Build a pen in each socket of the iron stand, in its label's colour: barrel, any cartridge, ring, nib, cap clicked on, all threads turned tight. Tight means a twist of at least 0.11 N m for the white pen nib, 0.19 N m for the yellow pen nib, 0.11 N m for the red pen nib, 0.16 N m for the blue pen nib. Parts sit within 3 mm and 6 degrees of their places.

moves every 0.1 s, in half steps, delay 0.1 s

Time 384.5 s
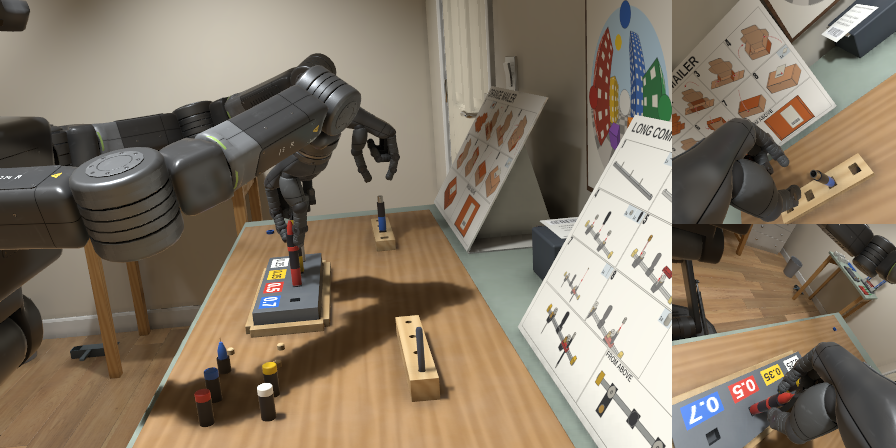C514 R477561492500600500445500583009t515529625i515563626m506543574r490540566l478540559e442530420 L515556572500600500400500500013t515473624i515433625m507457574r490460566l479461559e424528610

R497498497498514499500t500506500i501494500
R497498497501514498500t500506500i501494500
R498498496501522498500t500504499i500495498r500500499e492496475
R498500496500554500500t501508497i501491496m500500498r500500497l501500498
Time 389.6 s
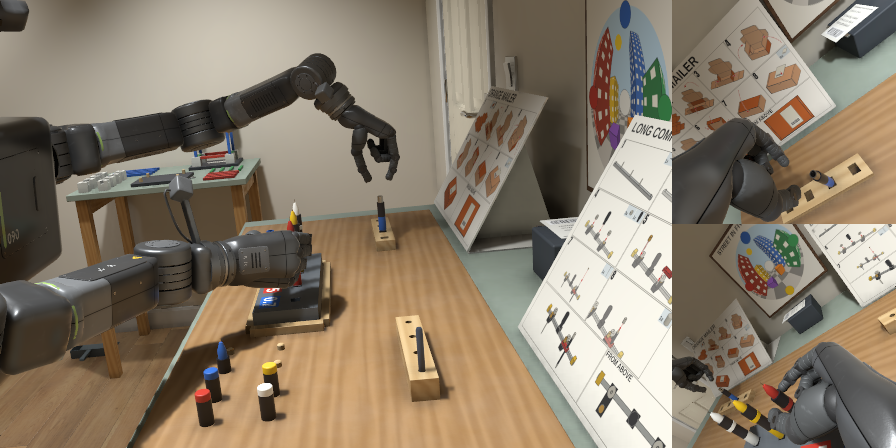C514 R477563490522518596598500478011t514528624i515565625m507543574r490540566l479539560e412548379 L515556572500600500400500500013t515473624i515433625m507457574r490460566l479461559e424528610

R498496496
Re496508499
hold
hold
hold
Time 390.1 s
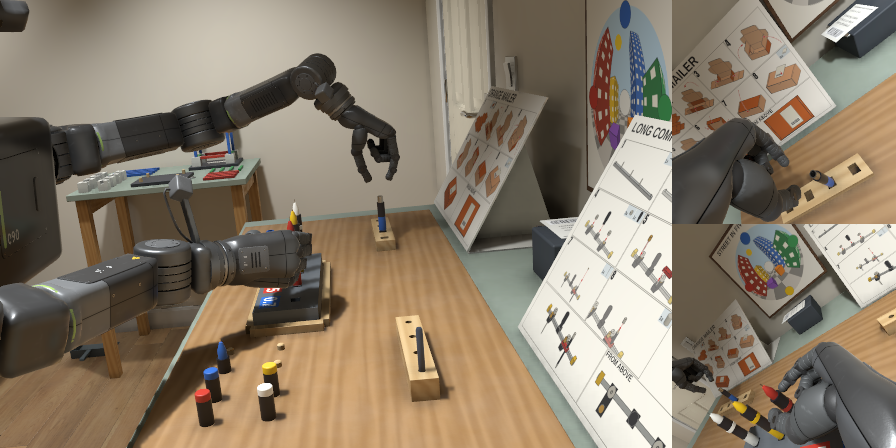C514 R477563490522518596598500478011t514528624i515565625m507543574r490540566l479539560e411549379 L515556572500600500400500500013t515473624i515433625m507457574r490460566l479461559e424528610

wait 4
Rt500504500i500495500
hold
Rt500504500i500495500
Rt501504500i501495500
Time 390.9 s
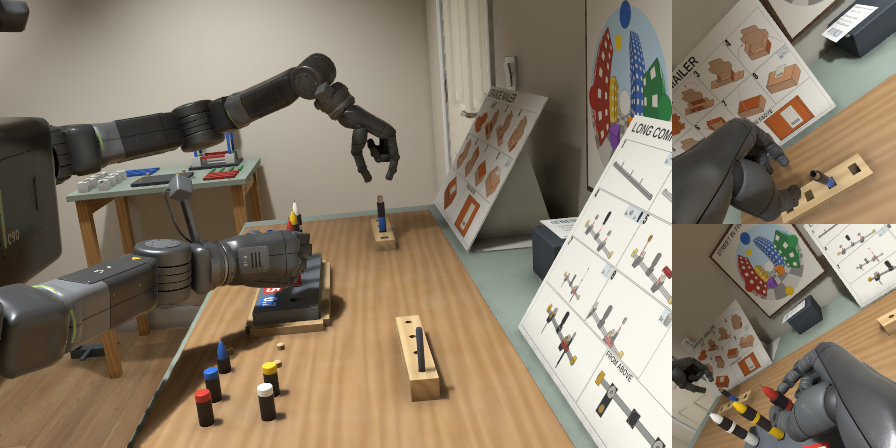C514 R477563490522518596598500478006t515532624i515561625m507543574r490540566l479539560e411549379 L515556572500600500400500500013t515473624i515433625m507457574r490460566l479461559e424528610

Rt500499500i500498500
Rt502515495i503484494m500500499r500500499l500501499
Rt504531487i506470485m500500497r500500497l501500497
Rt506541478i508462476l501500497
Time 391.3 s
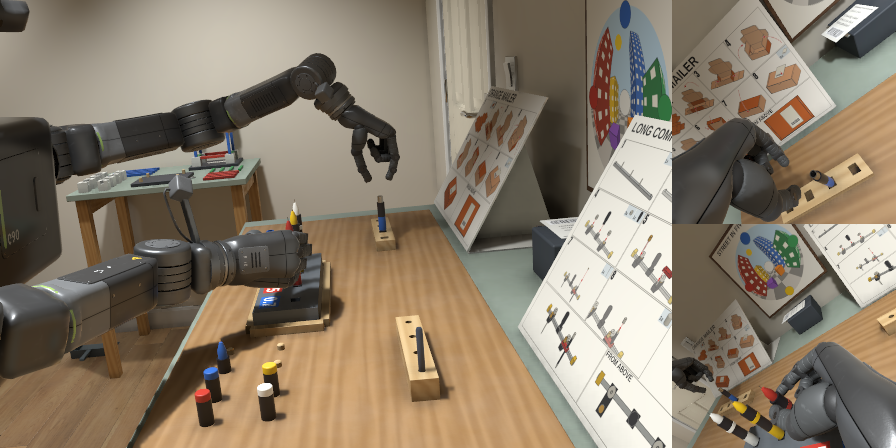C514 R477563490522518596598500478003t515533624i516558625m507543574r490540565l478539559e411549379 L515556572500600500400500500013t515473624i515433625m507457574r490460566l479461559e424528610

R497498500500508500500m500500497r500500497l501501497
R494498501500524500500t506541478i509462476m500500497r500500497l501500497e505536517
R493498502500536500500t506540478m500500497l500500498e507562529
R492498504500540500500m500500497r500500497l500500498e510578542
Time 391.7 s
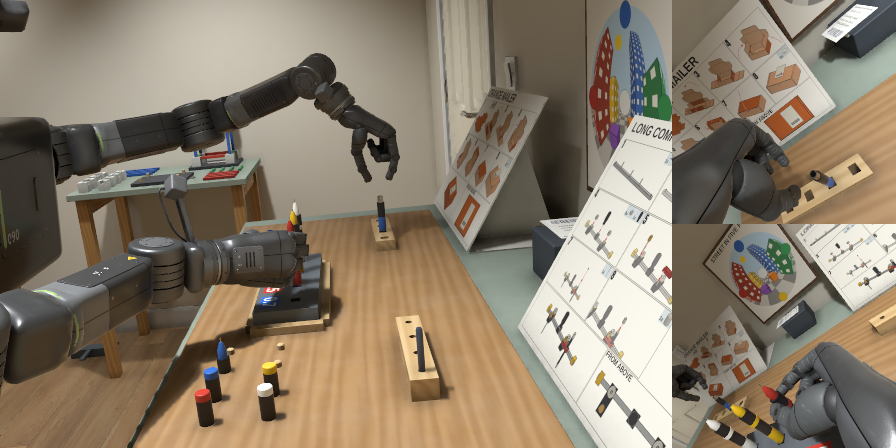C514 R477563490531518593595500468001t515535624i516558625m507543570r490540561l479539555e412551380 L515556572500600500400500500013t515473624i515433625m507457574r490460566l479461559e424528610

R492498504501542498500e513582554
R492498504501542498500m500500497r500501497l500501498e510586564
R492498504500542500500e507592577
R493498502500542500500i509461475m500500497l500501498e503594589
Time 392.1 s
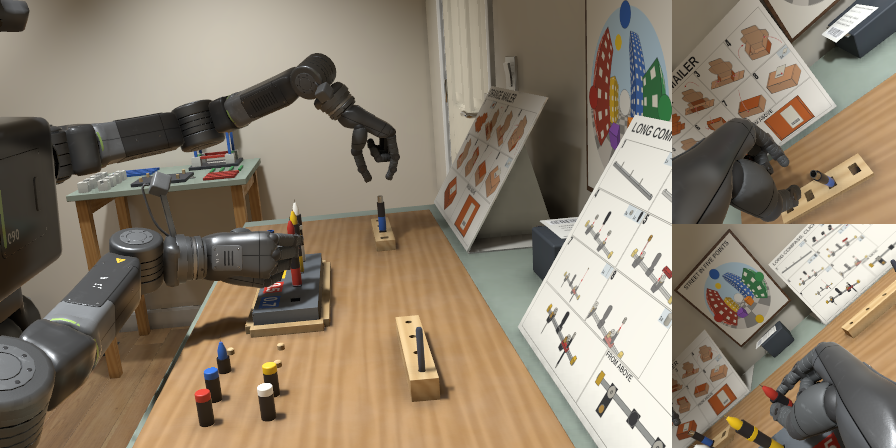C514 R476563490557517581582500443001t515535623i516558625m507543566r490541558l479540553e414568390 L515556572500600500400500500013t515473624i515433625m507457574r490460566l479461559e424528610

R495498503500542500500r500501499e505582593
R495498503500542500500
R495498503500542497500m500501498r499501499l500501499e512548594
R495498503500542497500e498554601
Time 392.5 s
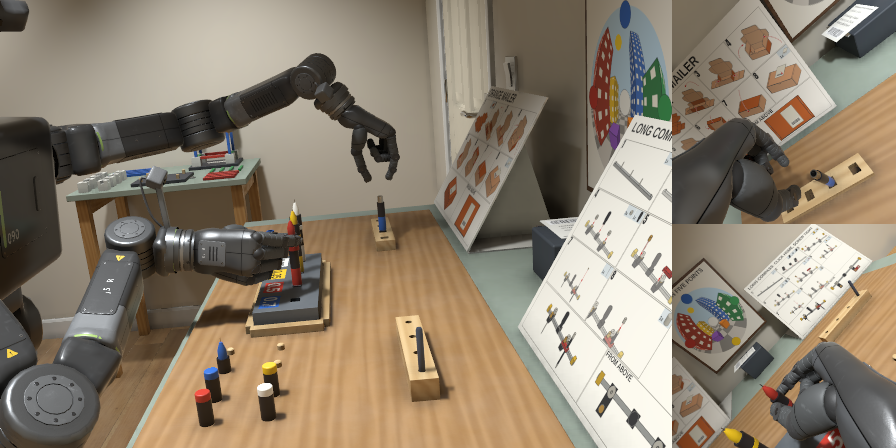C514 R476563491577518561562500422001t515535623i516559625m507544564r490542557l478541551e414583408 L515556572500600500400500500013t515473624i515433625m507457574r490460566l479461559e424528610

R497498503500538500500e485554598
R497498500500532500500
R498498499500522500500
hold
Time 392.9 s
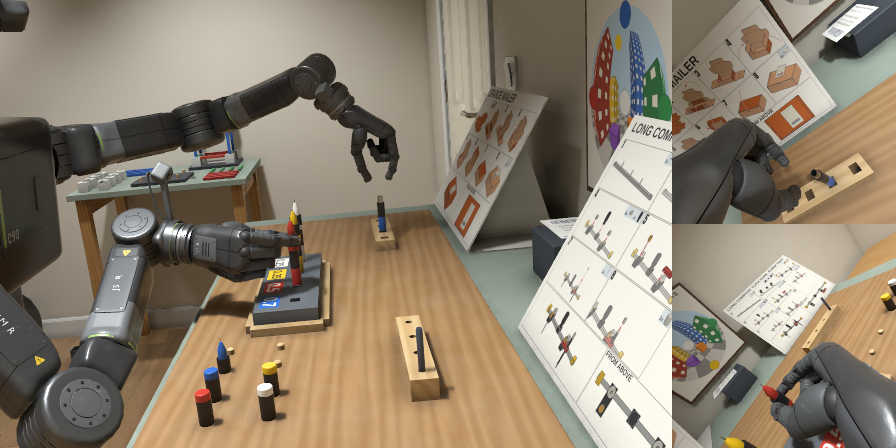C514 R476563491589518541542500409001t515535623i516559625m507545563r490542556l478542551e413593426 L515556572500600500400500500013t515473624i515433625m507457574r490460566l479461559e424528610

hold
hold
hold
R498498499500500500500
hold
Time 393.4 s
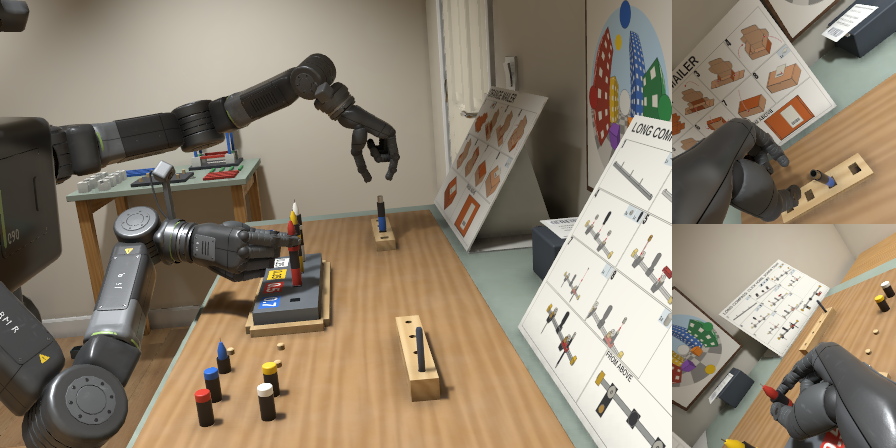C514 R476563491590518539540500408001t515536623i516559625m507545563r490542556l478542551e413593429 L515556572500600500400500500013t515473624i515433625m507457574r490460566l479461559e424528609

hold
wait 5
Rt506536480i509461476r500501499
Rt503519493i504479492r500501500
Rt500499500i500501500r500499500
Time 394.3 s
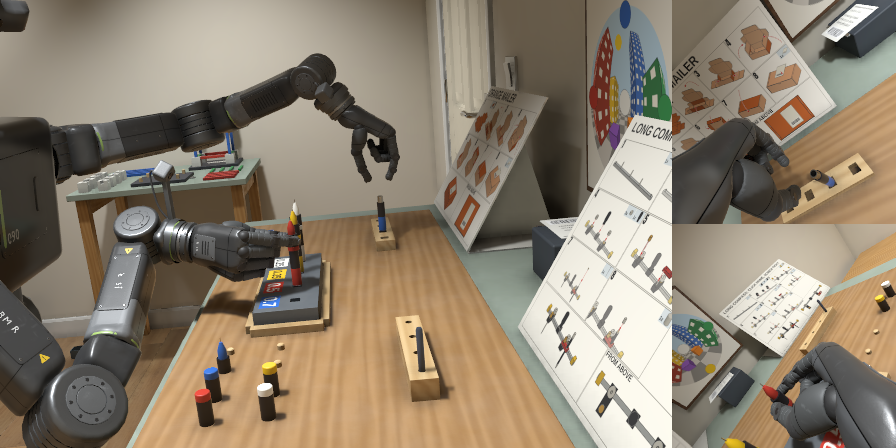C514 R476563491590518539540500408001t515536623i516559625m507545563r490542556l478542551e413593429 L515556572500600500400500500013t515473624i515433625m507457574r490460566l479461559e424528609

Rr500499500
R498496499t499498500i498501499
Rt500498500i499501499
Rt500497500i499502500
